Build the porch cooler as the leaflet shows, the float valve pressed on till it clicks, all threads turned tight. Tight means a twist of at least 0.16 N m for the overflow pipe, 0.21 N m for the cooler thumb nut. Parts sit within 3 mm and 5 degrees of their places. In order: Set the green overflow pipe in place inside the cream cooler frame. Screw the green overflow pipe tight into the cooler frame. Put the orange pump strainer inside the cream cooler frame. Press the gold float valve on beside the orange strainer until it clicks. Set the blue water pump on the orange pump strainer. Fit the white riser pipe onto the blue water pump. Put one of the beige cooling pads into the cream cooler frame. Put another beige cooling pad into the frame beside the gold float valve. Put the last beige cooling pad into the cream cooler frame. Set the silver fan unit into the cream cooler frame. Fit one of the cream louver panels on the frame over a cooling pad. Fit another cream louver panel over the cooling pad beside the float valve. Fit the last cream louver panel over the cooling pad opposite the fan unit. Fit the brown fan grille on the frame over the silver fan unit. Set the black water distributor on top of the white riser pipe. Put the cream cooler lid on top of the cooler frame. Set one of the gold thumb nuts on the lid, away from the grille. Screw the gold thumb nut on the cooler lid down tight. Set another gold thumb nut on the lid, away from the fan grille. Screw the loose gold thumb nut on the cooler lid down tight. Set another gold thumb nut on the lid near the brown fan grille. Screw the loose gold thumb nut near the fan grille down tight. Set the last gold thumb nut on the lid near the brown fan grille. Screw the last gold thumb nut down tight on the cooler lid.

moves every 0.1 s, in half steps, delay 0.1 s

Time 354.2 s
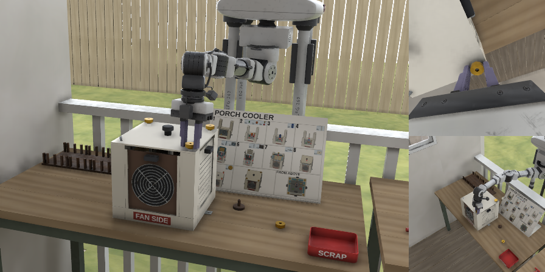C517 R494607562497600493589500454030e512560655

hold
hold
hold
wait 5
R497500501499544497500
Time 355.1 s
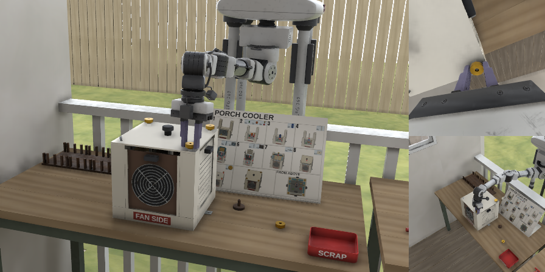C517 R495607562497600493590499456029e512560655

R497500501499588493500
R497500501497610492500
R498500499497612492500
R498500499495612491500
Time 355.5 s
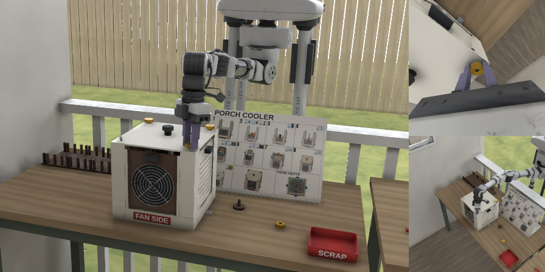C517 R495607562496600494552497414028e512560654

R498500499495612491500
R497500501495612491500
R497500501495614491500
R497500501495614491500
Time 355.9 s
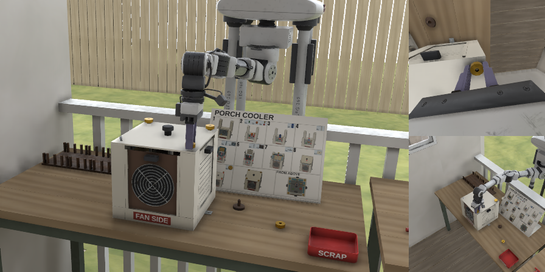C517 R495607562497600494486494401028e513560654

R497500501496612494500
R497500501496612494500
R497500501497612492500
R497500501497614492500
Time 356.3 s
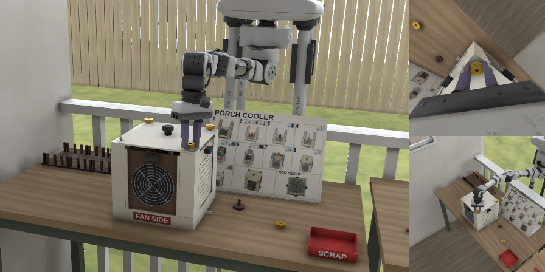C517 R495607562497600494420494441028e512560655

R497500501497614492500
R497500501497612492500
R497500501497612492500
R497500501497612492500
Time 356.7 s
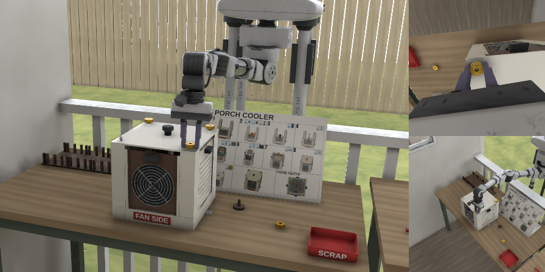C517 R495607562497600493401498515028e512559655

R497500501497614492500
R497500501497614492500
R497498501495612491500
R497498501495612491500
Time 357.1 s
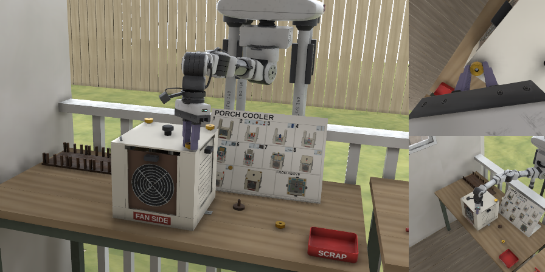C517 R495607562497600494449503586028e513559655

R497498501495614491500
R497500501495614491500
R497500501495612491500
R497500501497612492500
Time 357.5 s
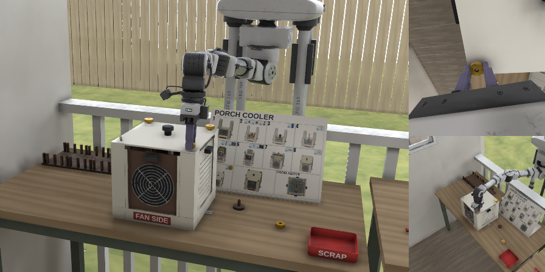C517 R495607562497600493525507597028e512559655

R497500501497612492500
R497500501497614492500
R497500501497610492500
R497500501498588495500
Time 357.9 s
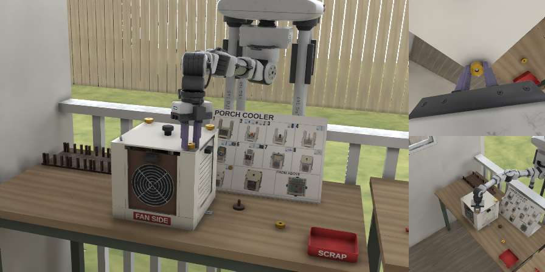C517 R495607562497600493581506559028e512559655

R499500502497562497510
R499498502499536497508
R497498501500512500500
R497498501501464503500
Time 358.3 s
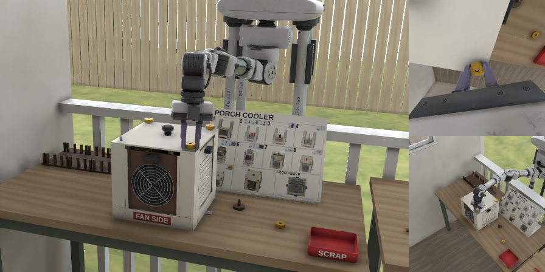C517 R495607562498600493599503514027e512558655

R500500500502418505500
R500502500503394508500
R503500499503390508500
R502500501503388508500
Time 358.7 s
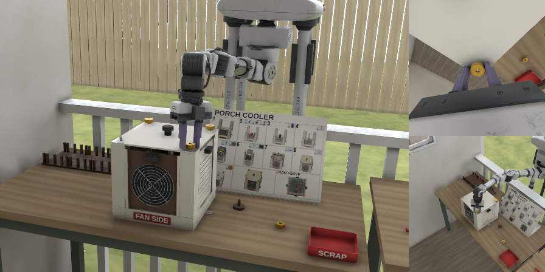C517 R494607562497600493576506564036e512559655

R502500501503388508500
R500500500502388510500
R500500500502388510500
R500500500503388508500
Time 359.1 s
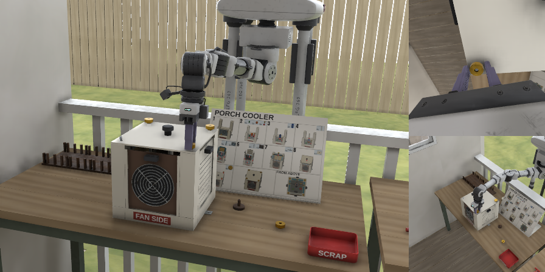C517 R494607562497600493508507599036e512559655

R498500499503390508500
R500500500503390508500
R500500500503388508500
R500500500503388508500
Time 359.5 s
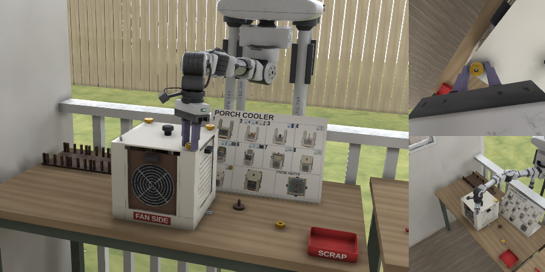C517 R494607562497600493443504582036e512559655

R500500500503388508500
R500500500502388510500
R500500500503390508500
R500500500503390508500
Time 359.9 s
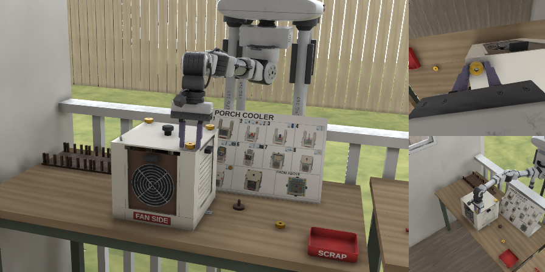C517 R494607562497600493400497507036e512559655

R501500498503388508500
R501500498503388508500
R500500500503388508500
R500500500503388508500
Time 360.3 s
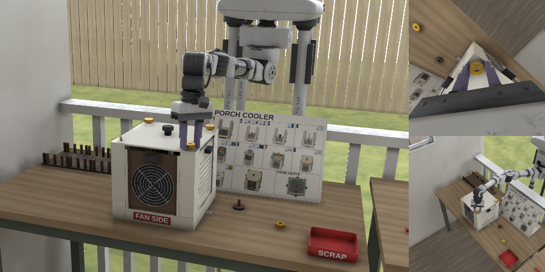C517 R494607562497600494424494435036e512560655

R498500499503388508500
R498500499503390508500
R500500500503390508500
R500500500503388508500
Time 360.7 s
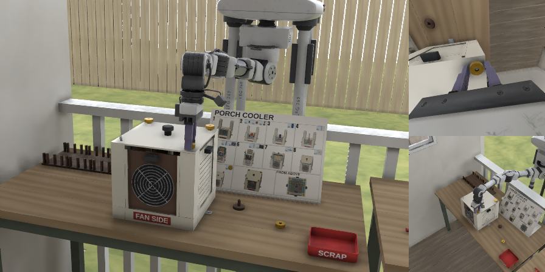C517 R494607562497600493493493401036e512560655

R500500500503388508500
R500500500503388508500
R502500501503396508500
R502500501502432505500
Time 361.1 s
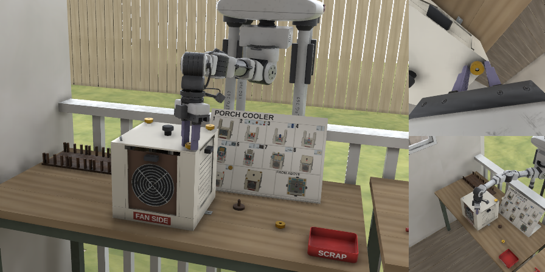C517 R494607562497600493565497424036e512560655

R500500500
R498500499500496500500
R500500500
hold
hold
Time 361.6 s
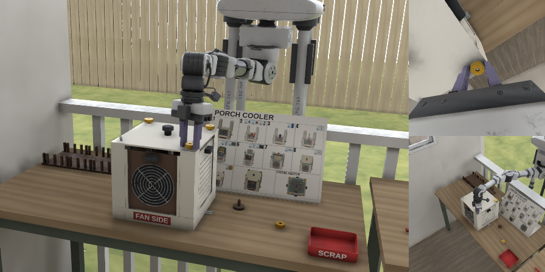C517 R494607562497600493580498439036e512560655

R500500500499482502500
R500500500501464503488
R498500499501468503500
R500500500502482501500
